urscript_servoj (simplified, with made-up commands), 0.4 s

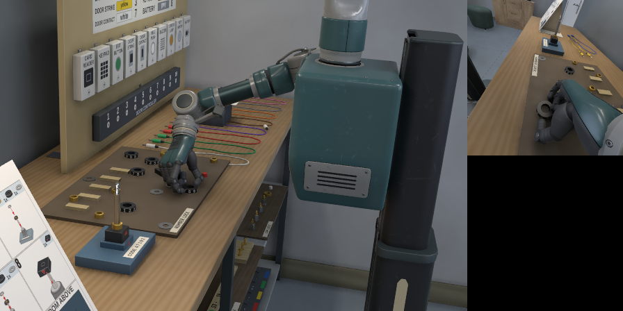R joints 60 79 -83 89 130 -72 -69, 384 -331 7, -35 14 -92, 33 94 2, 30, tips 16 16 107, 16 78 108, 6 43 74, -10 40 66, -21 39 59. Torso joints 642. Base. Camera 16 1088 605, 17 -93 -32, -98 -20 6
servoj([1.0508, 1.3781, -1.4401, 1.5573, 2.2774, -1.2498, -1.2077])
rq_move(175)
set_thumb([0.016, 0.016, 0.107])
set_index([0.016, 0.078, 0.108])
set_middle([0.006, 0.043, 0.074])
set_ring([-0.010, 0.040, 0.066])
set_little([-0.021, 0.039, 0.059])
set_torso([0.642])
set_base([0.000, 0.000, 0.0000])

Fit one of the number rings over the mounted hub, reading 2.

servoj([1.0463, 1.3749, -1.4416, 1.5517, 2.2783, -1.2471, -1.2140])
rq_move(200)
set_thumb([0.017, 0.024, 0.107])
set_index([0.017, 0.070, 0.108])
set_ring([-0.010, 0.040, 0.065])
set_base([0.000, 0.000, 0.0001])
